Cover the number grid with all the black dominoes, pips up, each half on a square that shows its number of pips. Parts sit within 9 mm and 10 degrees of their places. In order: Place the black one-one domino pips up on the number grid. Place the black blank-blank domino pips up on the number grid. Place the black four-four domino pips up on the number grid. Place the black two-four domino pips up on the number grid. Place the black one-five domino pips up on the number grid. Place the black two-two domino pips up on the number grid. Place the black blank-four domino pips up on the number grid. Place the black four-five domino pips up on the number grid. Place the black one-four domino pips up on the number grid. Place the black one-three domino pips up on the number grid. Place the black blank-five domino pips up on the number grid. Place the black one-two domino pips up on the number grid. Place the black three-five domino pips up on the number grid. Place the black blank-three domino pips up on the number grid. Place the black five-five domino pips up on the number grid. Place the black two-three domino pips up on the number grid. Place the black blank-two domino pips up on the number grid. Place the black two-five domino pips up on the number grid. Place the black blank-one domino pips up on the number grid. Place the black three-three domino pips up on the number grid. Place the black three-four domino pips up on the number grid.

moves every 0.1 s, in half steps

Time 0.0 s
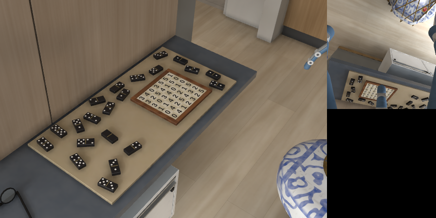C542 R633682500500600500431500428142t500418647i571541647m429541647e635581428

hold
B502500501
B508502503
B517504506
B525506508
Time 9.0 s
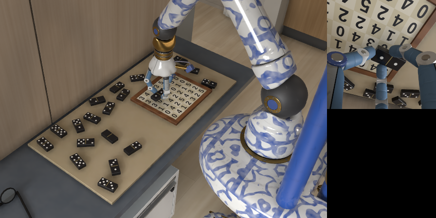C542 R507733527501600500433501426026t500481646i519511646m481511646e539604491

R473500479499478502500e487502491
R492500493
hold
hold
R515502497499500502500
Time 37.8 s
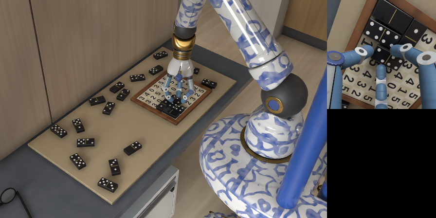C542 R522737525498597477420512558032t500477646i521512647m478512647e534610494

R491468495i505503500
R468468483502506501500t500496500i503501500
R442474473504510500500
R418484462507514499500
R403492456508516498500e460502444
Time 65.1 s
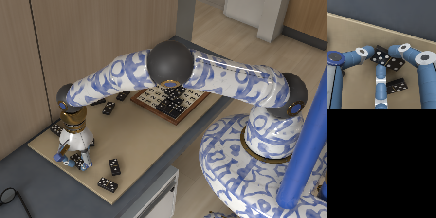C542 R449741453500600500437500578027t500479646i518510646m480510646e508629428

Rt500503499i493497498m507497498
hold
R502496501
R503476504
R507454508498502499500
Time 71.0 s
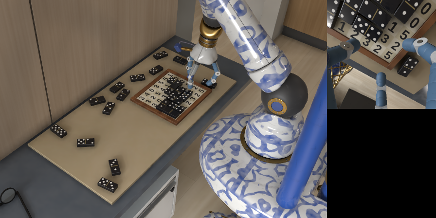C542 R540730542489599494552511585072t500456646i538522646m462521646e531609488

R569534562497486485500e489556558
R550532543499490488500
R525518521
R508506507
R500500500501500498500
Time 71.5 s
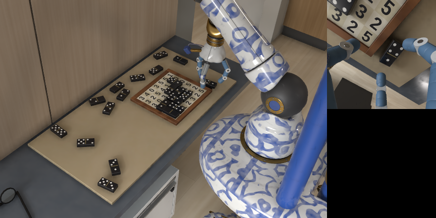C542 R549735550496600492547509588073t500456646i538522646m461522646e530618498

hold
hold
R500516500
R500532500
R500530500
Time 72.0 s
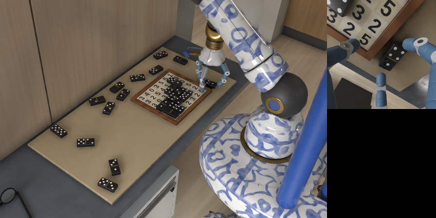C542 R549738550497600492547508588073t500456646i538522646m461522646e529620500

R500516500
R500506500
hold
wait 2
Rt500504500i496498500m504498500
hold
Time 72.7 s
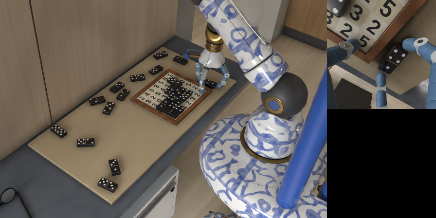C542 R549741550497600492547508588072t500456646i538522646m462522646e529621501

Rt500504500i496498500m504498500
Rt500504500i496498500m504498500
Rt500502500i496498499m504498499
Ri499499500m502500500
Rt500501500i498499500m502499500
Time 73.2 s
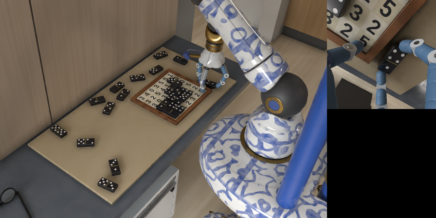C542 R549741550497600492547508588062t500461646i534519646m466519646e529621501

Rt500502500i496498500m504498500
hold
Rt500502500
Ri496499499
Rt500499501i499501500m501501500
hold
Rm502502500
R498488499500498500500i498501500
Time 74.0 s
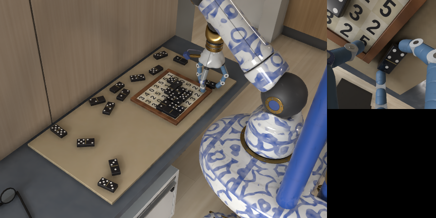C542 R549741550497600492547508588061t500462647i534519647m466519647e529621501

R498466499
R484456496501484498500i497501500
R464462492497458496500m503500500
R443474487497434494500
R429486484499420493500i497499499m503499499e470496459
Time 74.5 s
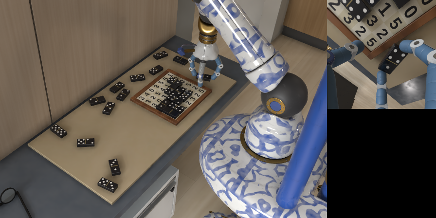C542 R542732548502600491520508598062t500462647i534520647m466520647e528616494

R419494481500410491500
R418500478501408489500i496499499m504499499
R419504481502408492500i496499499m504499499
R422504480504410493500
R430502482506422494500
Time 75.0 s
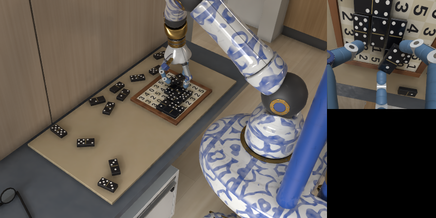C542 R521732543514599500440508580061t500462647i533519647m467519647e520616483

R449502486505442496500m504499500
R468502492501464498500i496499500
R486500497500484500500m505498500e496502491
Ri495498499
hold
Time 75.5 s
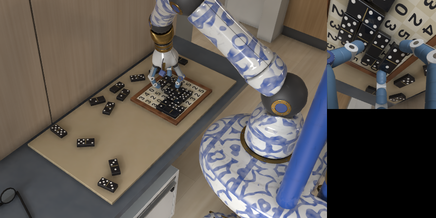C542 R513732541515599507419509558061t500462647i534519647m467519647e518616479

R502500501m505499499
hold
hold
R502510501503502499500
R502520501505502498500i494499499m505500498
